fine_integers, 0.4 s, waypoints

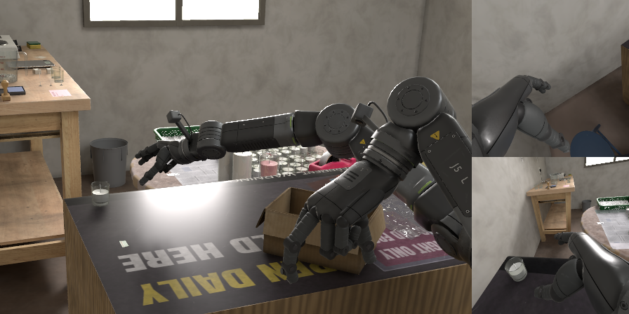R 519 -863 80, 70 -19 -69, -15 -98 12, 96, tips 15 3 124, 23 124 115, 4 123 122, -10 40 66, -21 39 59. L 497 -20 236, 0 0 -100, -100 0 0, 96, tips 15 12 123, 23 -106 124, 6 -106 125, -10 -40 66, -21 -39 60. Camera 916 625 618, -38 -87 -31, -92 39 3
51880,-86316,7953,27396,-1417,11436,9600,1517,308,12443,2336,12419,11493,438,12294,12160,-963,3981,6629,-2086,3907,5918,49744,-1989,23646,22211,-22203,-40,9600,1511,1229,12299,2324,-10554,12429,595,-10619,12530,-973,-4004,6623,-2146,-3906,5989

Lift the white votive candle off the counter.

61557,-84495,4513,25460,-4102,17155,9600,1463,239,12435,2331,12439,11489,441,12311,12153,-969,3971,6623,-2148,3901,5890,49743,-2010,23647,22212,-22197,-23,9600,1507,1198,12309,2258,-10566,12423,549,-10621,12529,-974,-4010,6604,-2130,-3906,5984
